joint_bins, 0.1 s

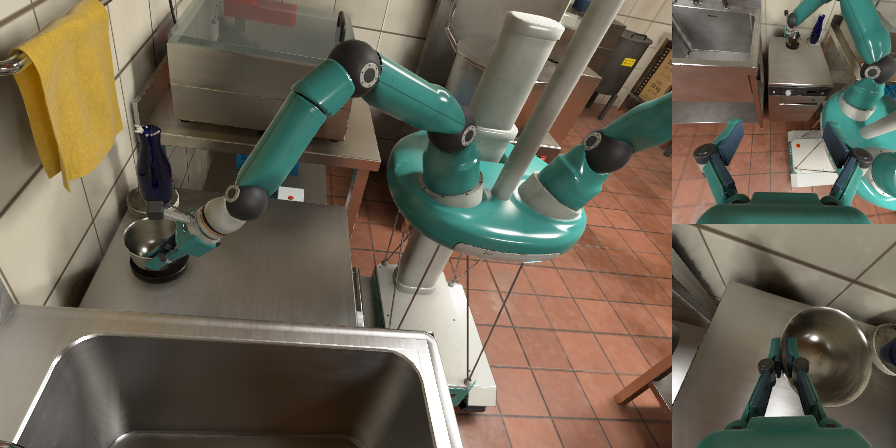R joints 56 40 84 82 -29 96, 344 -787 81, 2 -70 -71, -95 -25 21, 5. L joints -2 17 88 38 83 84, 452 79 424, -11 -84 -54, -99 8 8, 96. Torso joints 493. Camera 898 -574 710, -74 15 -66, 4 98 17

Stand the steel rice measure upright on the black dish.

127 120 131 136 126 113 1 128 128 128 128 128 128 255 128
